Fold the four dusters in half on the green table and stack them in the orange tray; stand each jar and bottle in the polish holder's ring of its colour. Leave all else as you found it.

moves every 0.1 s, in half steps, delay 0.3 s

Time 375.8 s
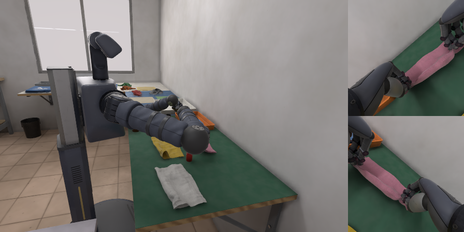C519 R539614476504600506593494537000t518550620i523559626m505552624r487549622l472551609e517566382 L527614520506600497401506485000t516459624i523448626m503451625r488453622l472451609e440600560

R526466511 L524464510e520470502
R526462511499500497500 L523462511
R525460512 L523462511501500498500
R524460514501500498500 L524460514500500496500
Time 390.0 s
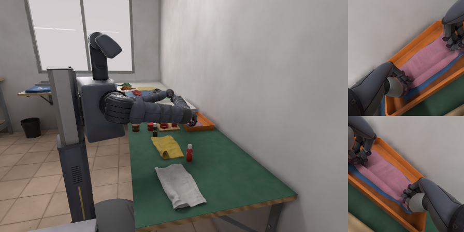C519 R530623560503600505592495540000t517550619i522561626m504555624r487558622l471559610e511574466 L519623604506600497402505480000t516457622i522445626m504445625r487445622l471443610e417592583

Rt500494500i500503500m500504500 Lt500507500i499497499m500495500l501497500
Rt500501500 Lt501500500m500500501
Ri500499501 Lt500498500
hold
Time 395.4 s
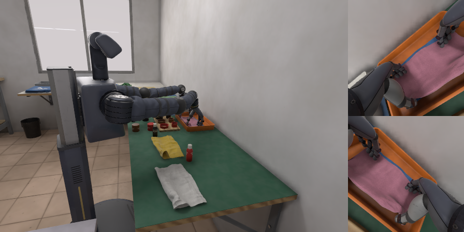C519 R535621563469595496587530539079t515500625i521594625m504593625r488594621l472595607e503565478 L524622605473596488406471481078t515500624i521407625m504407625r488406622l473408608e444571573

Ri500502500m500504501r500503500
Rt500496500i500504500m500507500r500505500l499506497 L502500501501500503500t500503500i500497500m501494500r500497500l499494498
R503500499m500507500r500505500 Lt500503500i500497500m500493500r500497500l500496498
R503500499499500502500t500496500i500504500m500509500r500506500l499505498 Li500497500m500492500r500497500l500496498
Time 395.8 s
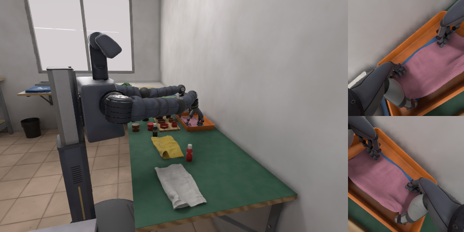C519 R535621563469595496587530539084t515497624i521597625m504596625r488597621l473596607e503565478 L524622605473596488406471481084t515503624i521404625m504404625r488403622l472404607e444571573

R503500499t500496500i500503500m500508500r500506500l499505497 L500500500t500504500i500496500m500491500r500496500l500496498
R503500499501500503500t500496500i500503500m500509500r500507500l499506497 L499500502499500502500m500491500
R503500499t500496499i500504499m500510499l500506497 L501500503t500505499i500495499m499489500r500494500l500496498
R503500499r500502500 L502500501
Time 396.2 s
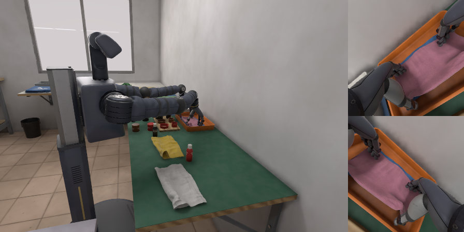C519 R535621563469595495587531539094t515492624i521601625m504602625r488603622l472598606e503565478 L524621605473595488406471481093t515506624i521400625m505399625r487400622l472400605e445570572

Rr500499500 L501502498499500502500r500497500
R502502501499500502500 L500504500
Rm500502500 Lm500498499
Rm500501500
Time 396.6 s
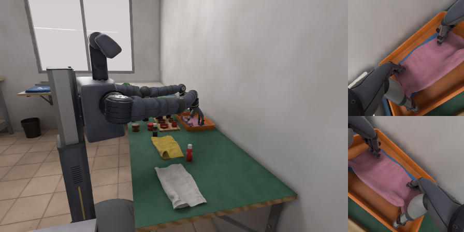C519 R536620562468595496587531539096t515489623i521605624m504609625r488607622l472604603e503565478 L525621606472595488406470481096t515511623i521395624m504391625r487394622l472396603e446569572

Rm500499500 Lm500500499
R500498500 L500498500m500501500
R500490500m500498500e499486502 L500488500e504482498
R500478500e499474502 L501478498m500502501e504470498
R498466499m500497500e499466502 L499466497m500503500e501462498
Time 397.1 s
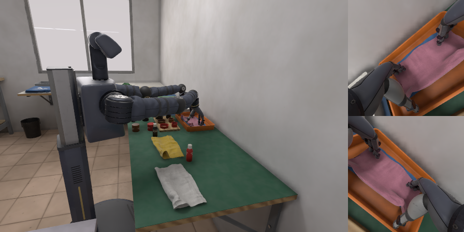C519 R536620562468595495587531539096t515489623i521605624m504609625r488606622l472604602e503564478 L525620606472595488407470481096t515511623i521395624m504391625r487394622l472396602e446569571

R498458499e499460502 L497458498m500503500e500458500
R500450500e500452500 L498450499m500502500e500454500
R500446500e503450499 L500446500e500452500
R500446500e503450499 L500446500e500452500
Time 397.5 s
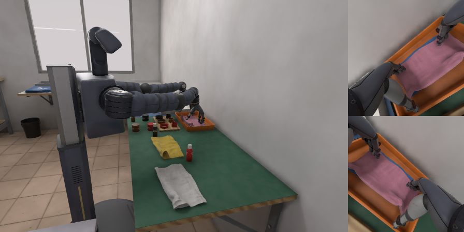C519 R536613562468594495587532539096t515489623i521605624m504606625r488606622l472604602e503557478 L525613606472595487407470481096t515511623i521395624m504394625r487394622l472396602e446561571

R498452499e500454500 L500452500e500454500
R499454497e500456500 L498456499e500454500
R501456498e500456500 L500456500e500454500
R500458500e499456502 L500456500e500456500
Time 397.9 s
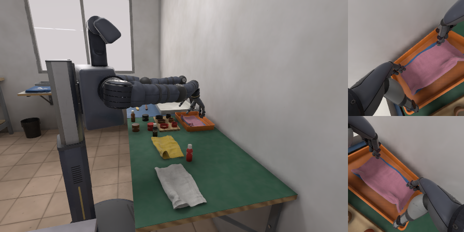C519 R536601562468594495587532539096t515489623i521605624m504606625r488606622l472604602e503546478 L525602606472595488407470481096t515511623i521395624m504394625r487394622l472396602e446550571

R500458500e499456502 L500456500e500456500
R500456500e499458502 L498456499e500456500
R500456500e499456502 L498456499e500456500
R498458499e500456500 L500458500e501456498
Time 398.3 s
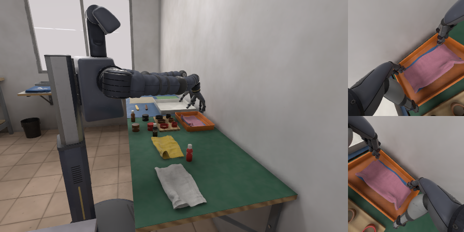C519 R536592562467594495586532539096t515489623i521605624m504606625r488606622l472604602e503536478 L525592606472595487407470481096t515511623i521395624m504394625r487394622l472396602e446540571

R498454499e500454500 L500456500e501454498
R500454500e500456500 L501456498e500456500
R500456500e499456502 L500454500e500456500
R500456500e500456500 L498454499e500456500
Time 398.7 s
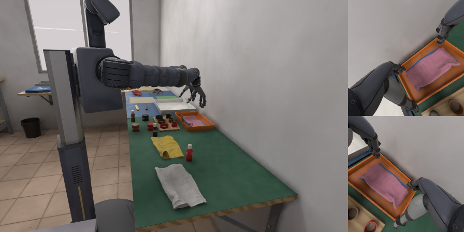C519 R536582562467594495586532539096t515489623i521605624m504606625r488606622l472604602e503526478 L525582606471595487407469481096t515511623i521395624m504394625r487394622l472396602e446530571

R500456500e500456500 L498456499e500456500
R501456498e500456500 L500456500e500456500
R499456497e500456500 L500456500e500456500
R498458499e500458500 L501458498e501456498
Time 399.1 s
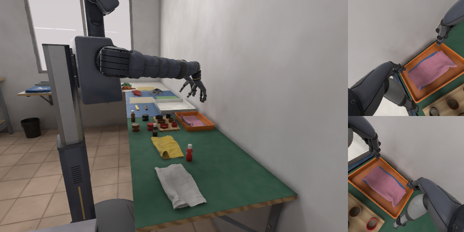C519 R536572563468594495587532539096t515489623i521605624m504606625r488606622l472604602e503516478 L524572606471595487407469481096t515511623i521395624m504394625r487394622l472396602e446521571

R500466500e496460502 L498466499e501458498
R500474500e499468502 L498474499e503466499
R500482500e499480502 L500484500e502480501
hold
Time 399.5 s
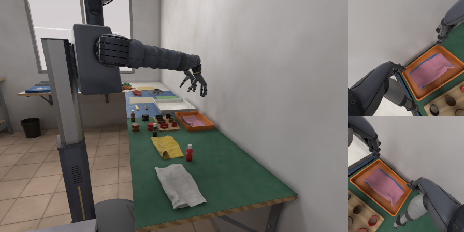C519 R536563562468594495587532539096t515489623i521605624m504606625r488606622l472604602e503507478 L525563606472595487407470481096t515511623i521395624m504394625r487394622l472396602e446511571

hold
hold
hold
hold
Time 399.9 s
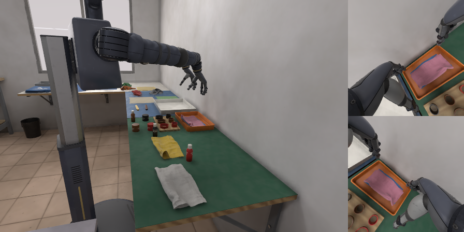C519 R536561562467594495586532539096t515489623i521605624m504606625r488606622l472604602e503505478 L525561606471595487407469481096t515511623i521395624m504394625r487394622l472396602e446508571

R498498499
hold
hold
hold
hold
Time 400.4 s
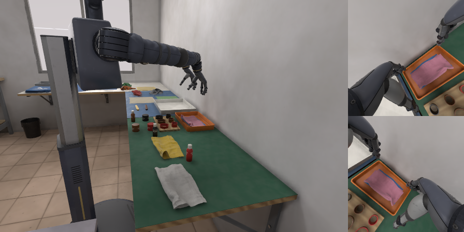C519 R536561562468594495587532539096t515489623i521605624m504606625r488606622l472604602e503505478 L525561606472595488407470481096t515511623i521395624m504394625r487394622l472396602e446508571

hold
hold
L500498500
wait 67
R495502485501502498500t500501500i500499500m500498500r500498500l500498501 L492502486499502497500t500498501i500502501m500502500r500502500l500501501
R488504472501502494500t500508502i500495501m500496501r500496500l500497502 L487504471501502494500t500496501i500504501m500505500r500504500l500503502
R486506461501500494500t500502501i500498501m500496501r500497500l500498501 L480508463501502494500t500492502i500506501m500502500r500504500
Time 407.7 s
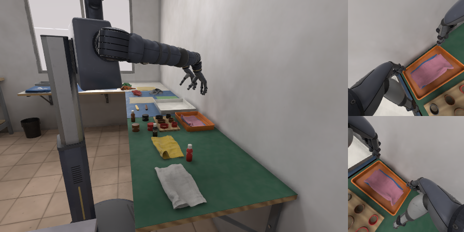C519 R536561562468594495586532539096t515489623i521605624m504606625r488606622l472604602e503505478 L525561606472595487407470481096t515511623i521395624m504394625r487394622l472396602e446508571

R483508458501500494500t500511503i500494502m500497501r500495500l500496502 L481506457501502494500t500497500m500503500l500501501
R482510455502502492500t500522502i499488502m500494500 L479508453502502492500t500494502i500503501m500502501r500504500l500503502
R479510453502500492500t500504500i500495500m500496500r500495500l500497502 L478510450501502491500t501481503i500509502m500507501r500506500l500505502
R477512449502500492500t500496498m500496500r500496500l500501500 L477510449501502491500t500498500i500504500m500505500r500504500l500503502
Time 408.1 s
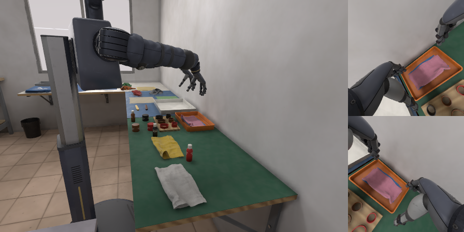C519 R533562555472596497588527539094t515493625i521602625m504602626r488602622l472601604e512508466 L521562598476596489405474482092t515506625i521401625m504398625r487398622l472399604e435521578

R476512446503500490500t500492498i500502499m500496500r500495500l500499501e527504446 L476510446501502491500t500499498i500501499r500504500l500505502
R477512445502500489500t500499499i500498500m500496500r500495500l500496502 L473512443501502491500t500509497i500498498m500504499r500504500
R476512442501500491500t500503500i500496500m500496500r500495500l500493503 L473514440501504491500t500499499i500502499m500505500r500504500
R475516439501502494500t500503500m500496500r500495500l500496502 L473516440501504491500t500497500i500504500m500505500r500505500l500503501
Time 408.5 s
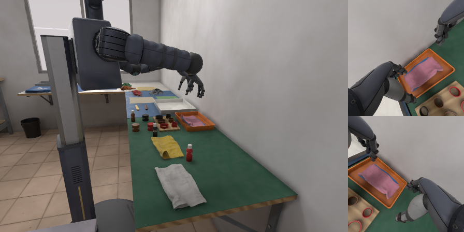C519 R528565544480598499590519538083t515499625i521596626m504597626r488596622l472599605e519510453 L517565587483598491403481483079t515498626i521406626m504404625r488403622l472404607e424530580

R475516439501502494500t500503500i500497500m500496500r500495500l500496502 L473516440501502491500t500495500i500506500m500505500r500505500l500505502
R474518438501500494500t500503500i500497500m500495500r499495500l500495501 L473516435501502494500t500496500i500506500m500505500r500505500
R473518435501500494500t500507500i500493500m500495500r499495500l500496501 L472518433501502494500t500493500i500505500m500505500r500505500l500507501
R473518431501500494500t500503500i500492500m500495500r500495500l500495501e507508444 L472520430501502494500t500496500i500505500m500505500r500505500
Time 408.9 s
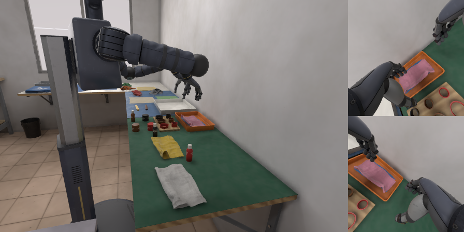C519 R523568531486599501592513538075t515502625i521592626m504591626r488590622l472593608e523512441 L511568574490599493402489485074t515497625i521409625m504409625r488409622l472409608e415538581

R473520431501500494500t500506500m500495500r500495500l500494500e506506443 L473520428500502496500t500493500i500506500m500505500r500505500
R474520429500500496500t500503500m500495500r500495500e503506444 L474520426500504496500t500497500m500505500r500505500l500503500
R474520426500500496500t500507500i500496500m500495500r500495500l500496500e500508440 L475520425500504496500t500493500i500505500m500505500r500505500l500504500
R475522425500500496500t500508500i500496500m500495500r500495500l500496500e498508441 L473522424502502497500t500496500i500505500m500505500r500505500l500504500
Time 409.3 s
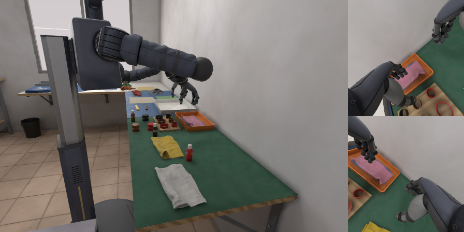C519 R518572516491600503592507538063t515507625i521584626m504586626r487584622l472586609e524515428 L505572558494600494401493486061t515492625i521416625m504415625r488415622l472416609e409544578

R475522425500500496500i500496500m500494500r500495500l500495500 L473522424502502497500t500493500i500505500m500505500r500505500l500504500
R474522426i500495500m499494500r500495500l500495500 L475522425500502496500t500496500i500505500m500505500r500505500l500504500
R474524426499502497500t500504500i500494500m499494500r500495500l500495500 L474524426500502496500t500496500i500505500m500505500r500505500l500504500
R474524429500502496500t500504500i500494500m500494500r500495500l500496500 L473526428500502496500t500496500i500505500m500505500r500505500l500504500
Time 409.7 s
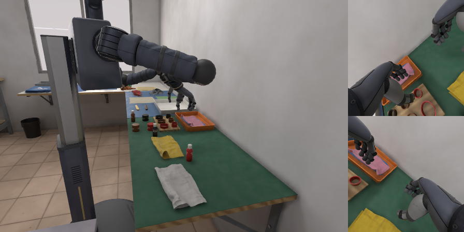C519 R512577500495600504593503538049t515515625i521580626m505579626r487578622l472579609e524517415 L499577542498600495401497488049t515485625i521422625m504421625r488421622l472420609e406551574

R474526434502500497500t500504500i500494500m500494500r500495500l500495500 L472526433t500496500i500505500m500505500r500505500l500504500
R474526438501500498500t500505500i500495500e484506451 L472526437501502498500t500495500i500505500m500505500r500505500l500504500
R472526442499500497500t500505500i500495500m500496500r500497500l500496500e486506457 L471526439502504497500t500495500i500505500m500505500r500505500l500504500
R471528446499500497500t500505500r500498500e482512459 L470528445t500495500i500503500l500503500
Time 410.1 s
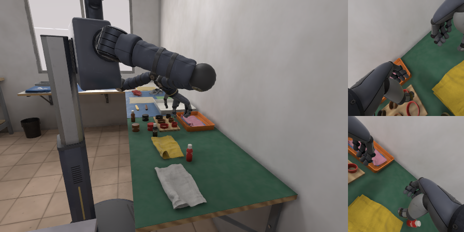C519 R507582484498600505593500537038t515520625i521573626m504572626r487572622l472574609e521520401 L493583526501600496401500489038t515480625i521428625m504428625r488427622l472425609e403557568

R471530451499500497500t500509498i500494499m500496499r500498500e482514464 L469530450499502497500t500492498i500504499m500502499l501503500
R471528455501500498500t500503500i500498500m500499500e481512473 L468528456499502497500t501480494i500510497m500505498r500501500
R469528461501502498500t500501500i500499500m500499500r500498500l500499500 L468528460501502498500t500498499i500501500m500501500r500501500
R471532467501502498500i500501500r500499500 L467532465501502498500t500495499i500502500m500502500
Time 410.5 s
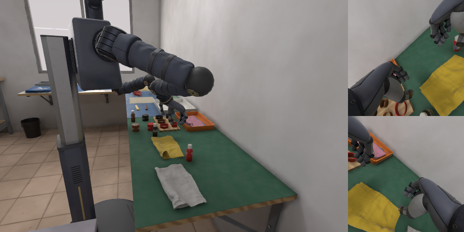C519 R500588472500600505593498537027t515526625i521567626m504568626r487568622l472570609e517522392 L487589513503600496400502491027t515474624i521433625m504432625r488432622l472430609e400563562

R472534469499500497500m500499500r500499500 L465534468499502497500t499508503i500495502m500498501l500501500e471510490
R471534474499500497500 L465534473501502498500t500499500i500501500m499500500
R469536477501502498500t500501500 L466534475501504498500t500506502i500498501m500499501
R470536480501502498500 L468534479t500504501
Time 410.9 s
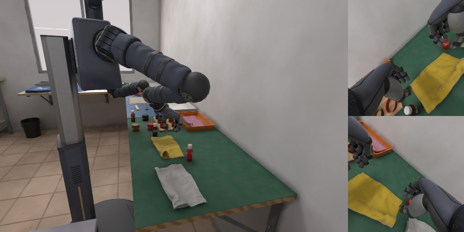C519 R494595464502600505593496536025t515527625i521566625m504567626r487567622l472569609e513526388 L479596505505600497400504493017t515467623i521436625m504435625r488433622l473431609e394566558

R473534482 L469532482
R477532484e491518507 L471530486501502498500i500499500
R479528488501502498500 L477526489
R488516493 L486516492
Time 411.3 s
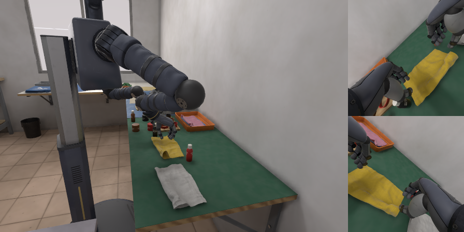C519 R488603459503600506593495535024t515528625i521566625m504566625r487567622l472569609e510532387 L472603500505600497400505495023t515472624i521435626m504433626r488433622l473431610e387568556

hold
hold
hold
R501506503499498497500t500498500i500501500m500501500r500501500l501501500 L502506501
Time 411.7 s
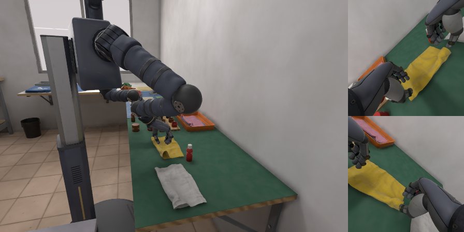C519 R485607457504600506594494534023t515528625i521566625m504566625r487567622l472569609e509534387 L469607498506600498400506496024t515472624i521434625m504433626r488433622l473432610e383568555

R501512503500498496500t500496500i500503500m500503500r500503500l501503500 L500512500
R501516503501500494500 L500518500
R502518501501500494500t500497500i500503500m500504500r500503500l500503500 L500520500
R502520501501498494500t500497500i500503500m500503500r500503500l500502500 L500522500
R501524503501498494500t500497500i500503500m500503500r500503500l500503500 L500524500
